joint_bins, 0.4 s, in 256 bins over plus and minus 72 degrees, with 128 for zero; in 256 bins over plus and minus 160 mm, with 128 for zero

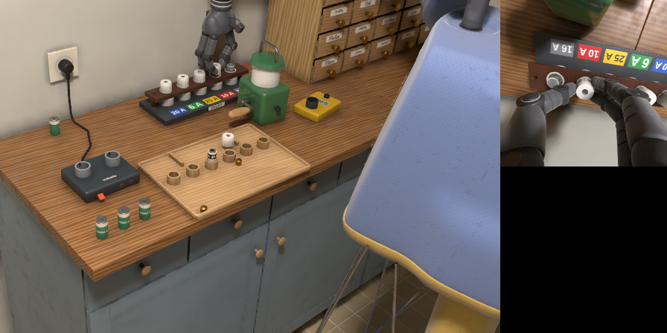R joints 115 37 -119 102 -73 17 72, 782 -228 953, 0 0 -100, 15 99 0, 22, tips 0 -23 176, 15 21 178, -15 22 178. Torso joints 627. Camera -201 1221 1817, 41 -71 -57, -83 -55 9

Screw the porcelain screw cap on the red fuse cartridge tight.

124 130 135 128 123 125 202 13 128 128 128 128 128 128 128 128 128 128
